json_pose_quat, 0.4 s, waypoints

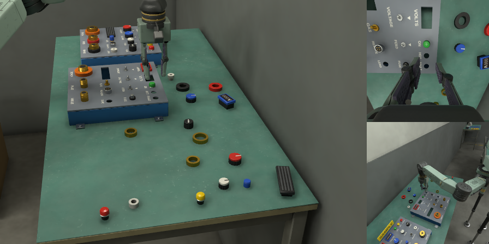R 736 45 124, 0 0 -100, 95 -31 0, 35. Base. Camera 220 -1000 664, 43 74 -52, 87 -50 1
{"arm": {"position": [0.736, 0.045, 0.124], "rotation": [0.001, 0.808, 0.589, -0.001], "gripper": 0.035}, "base": [0.000, 0.000, 0.000]}

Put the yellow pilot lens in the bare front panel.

{"arm": {"position": [0.697, -0.116, 0.124], "rotation": [0.000, 0.808, 0.589, -0.002]}}
